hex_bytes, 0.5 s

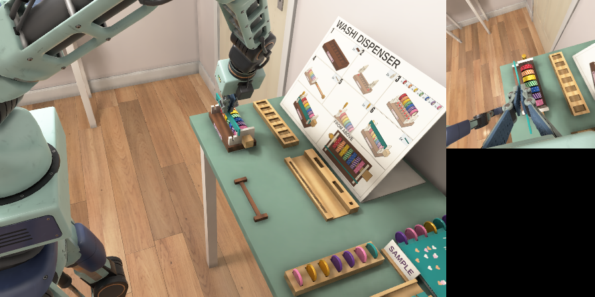R 12 564 787, -16 88 44, 94 0 34, 3. Base. Camera 672, 0 67 74, 100 0 0

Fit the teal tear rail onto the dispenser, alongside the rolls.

8417BE95D7FA80080EFFF800800800
